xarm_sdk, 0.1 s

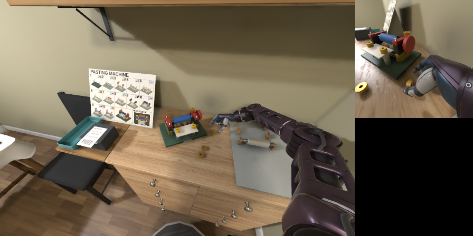R 539 -295 38, -27 60 -76, 91 41 0, 27, tips 13 12 105, 12 67 106, 5 37 62, -8 34 55, -18 33 50. Base. Camera 133 -17 524, 72 -12 -68, -16 -99 0
arm.set_servo_cartesian([539.3, -294.7, 37.7, 179.7, -40.9, 114.6])
arm.set_gripper_position(288)
arm.move_thumb(12.7, 12.0, 104.7)
arm.move_index(12.2, 66.9, 105.5)
arm.move_middle(5.0, 36.9, 62.3)
arm.move_ring(-8.2, 34.2, 55.2)
arm.move_little(-18.1, 33.1, 50.2)
base.move(0.0, 0.0, 0.0)

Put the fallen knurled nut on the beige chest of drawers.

arm.set_servo_cartesian([536.3, -294.6, 33.7, 180.0, -41.7, 110.3])
arm.set_gripper_position(286)
arm.move_thumb(12.1, 11.9, 104.7)
arm.move_index(12.2, 67.2, 105.4)
arm.move_middle(5.0, 36.9, 62.4)
arm.move_ring(-8.2, 34.3, 54.7)
arm.move_little(-17.3, 33.4, 49.9)
base.move(0.0, 0.1, 0.0)
